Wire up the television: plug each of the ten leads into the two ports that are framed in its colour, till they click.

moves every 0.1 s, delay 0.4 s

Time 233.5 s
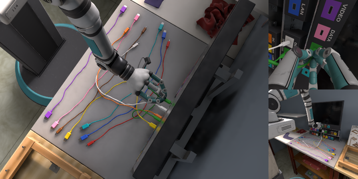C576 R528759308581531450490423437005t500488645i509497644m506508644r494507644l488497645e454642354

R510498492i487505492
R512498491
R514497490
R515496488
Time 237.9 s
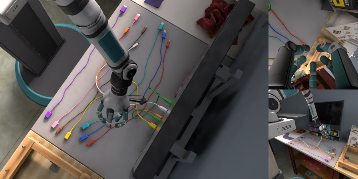C576 R478775286475575438422447467037t500473647i525492646m516521646r484521647l475492647e452639353

R482520487502519498500
R482521487501518498500
R483522488501516498500
R485523490501515498500
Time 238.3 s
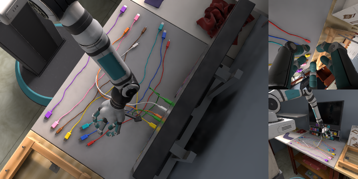C576 R470784280460577450415448488037t500473647i525492646m516521646r484521647l475492647e452650346

R489522493501511499500
R493520496500507499500
R496512498
hold
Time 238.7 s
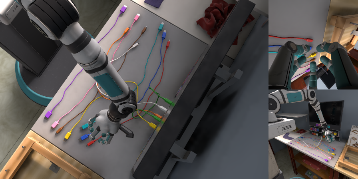C576 R463794275451579463414451509037t500473647i525492646m516521646r484521647l475492647e449662339

hold
hold
hold
hold
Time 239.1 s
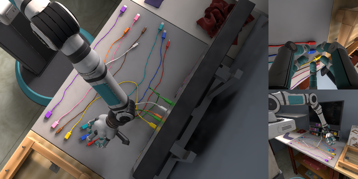C576 R461800274449579467414451515037t500473647i525492646m516521646r484521647l475492647e449668337

R500500501
hold
R500499501
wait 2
R494507496
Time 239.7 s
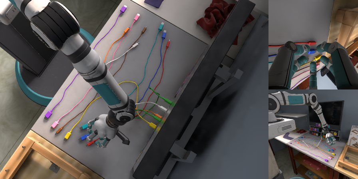C576 R462800274449579467414451515037t500473647i525492646m516521646r484521647l475492647e449668337

R489514492501500501500
R488516491
R489513491
R489510492499500500500
R490508494
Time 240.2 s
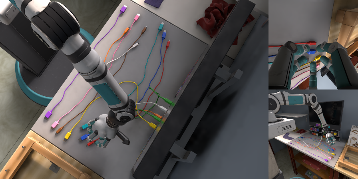C576 R460802273449579467414451515037t500473647i525492646m516521646r484521647l475492647e448671336

R491506494
R491505495t500502500i499501500m499499500r501499500l502501500
R494504497t500505500i496502500m497496500r503496500l505502500
R498503499t500505500l505502500
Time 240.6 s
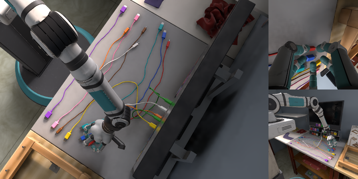C576 R456808269448579467415450515037t500473647i525492646m516521646r484521647l475492647e446677334

R500502500t500505500i495501500m497496500r503496500l506502500
R500502501t500505500i495501500m497496500r503496500l503501500
Rt500499500i495501500m497496500r503496500l501499499
Rt500498500i495502500m497496500r503496500
